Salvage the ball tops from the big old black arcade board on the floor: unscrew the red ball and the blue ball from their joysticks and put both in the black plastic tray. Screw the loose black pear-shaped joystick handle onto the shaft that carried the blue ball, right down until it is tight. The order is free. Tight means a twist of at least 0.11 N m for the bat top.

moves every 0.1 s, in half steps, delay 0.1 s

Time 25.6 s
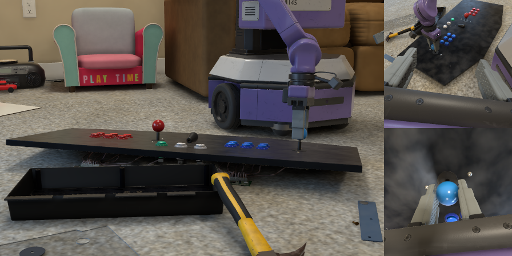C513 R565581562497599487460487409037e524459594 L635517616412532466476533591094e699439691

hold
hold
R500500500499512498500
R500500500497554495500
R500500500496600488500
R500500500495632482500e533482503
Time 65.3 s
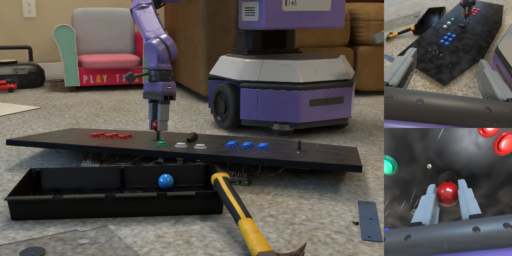C513 R473581590496599487432507573033e458488669 L635517616412532466476533591094e699439692

R498496501506352520500
R498496501505362518500e499492494
R498496501505402513500
R498496501502450508500
hold
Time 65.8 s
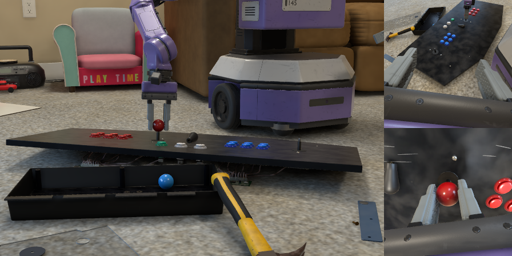C513 R473581590497599487402494479033e458486668 L635517616412532466476533591094e699439692

hold
hold
R500496500501500502514
hold
R500496500
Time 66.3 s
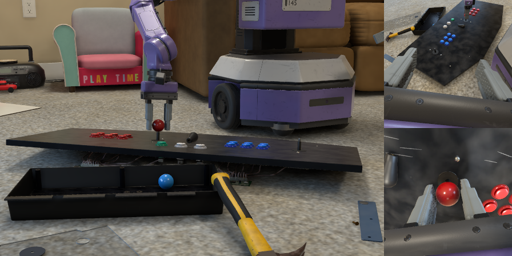C513 R473581590496599487404493473040e458486668 L635517616412532466476533591094e699439692

hold
R500500500498526496500
R500500500497572490500e502510508
R500500500494616485500
R500500500495640482500e503514505
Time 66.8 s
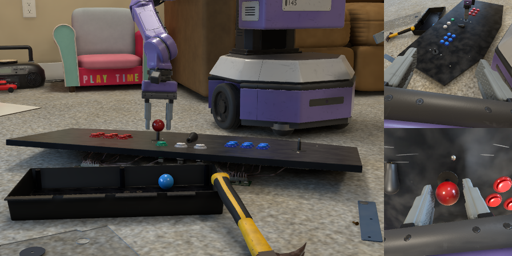C513 R473581590496599488400495496047e458486668 L635517616412532466476533591094e699439692

R500500500495646482500
R500500500495646482500e503512505
R500500500493646483500
R500500500493646483500e504514507
R500502500493646483500
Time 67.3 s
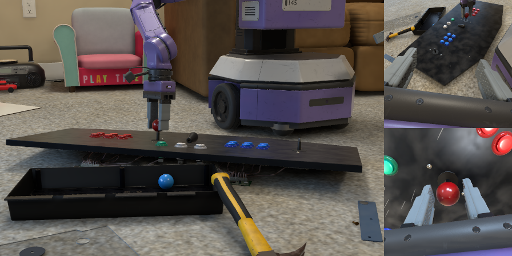C513 R473581590496599488450509586047e458488670 L635517616412532466476533591094e699439692

R500500500494646480500e504516507
R500500500494646480500
R500500500494648480500e505516509
R500500500493646483500
R500500500495646482500e505514509
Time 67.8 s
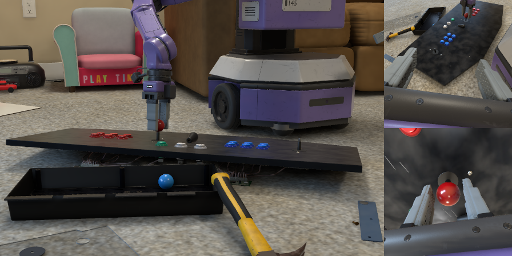C513 R473581590496599488555512583047e459490671 L635517616412532466476533591094e699439692

R500500500495646482500e506516506
R502500499494646480500
R500502500495646482500e506516506
R500500500493646483500
R500500500495648482500e506520508
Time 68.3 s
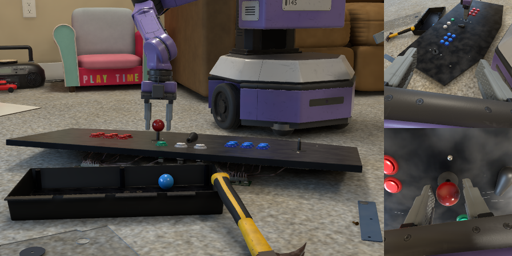C513 R473581590496599488600504499047e460493672 L635517616412532466476533591094e699439692

R500500500493646483500
R500500500492646481500e507520510
R500500500493646483500e507518510
R500500500494646480500
R500500500494646480500e508518507
